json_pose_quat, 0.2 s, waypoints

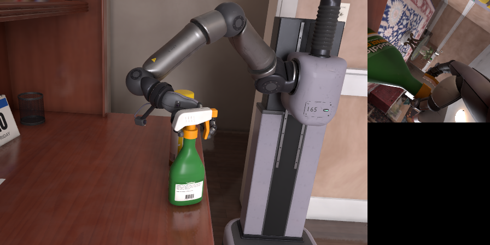R 448 -410 930, 90 27 -34, -30 95 -3, 54, tips 12 6 105, 20 71 105, 6 74 105, -9 34 49. Camera 1124 -454 1199, -94 2 -34, 0 100 7
{"arm": {"position": [0.448, -0.410, 0.930], "rotation": [0.569, -0.134, 0.807, 0.075], "gripper": 0.054, "thumb": [0.012, 0.006, 0.105], "index": [0.020, 0.071, 0.105], "middle": [0.006, 0.074, 0.105], "ring": [-0.009, 0.034, 0.049]}}

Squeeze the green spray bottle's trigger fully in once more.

{"arm": {"position": [0.446, -0.405, 0.931], "rotation": [0.569, -0.134, 0.808, 0.076], "gripper": 0.052, "thumb": [0.012, 0.008, 0.105], "index": [0.019, 0.071, 0.105], "middle": [0.006, 0.076, 0.105]}}
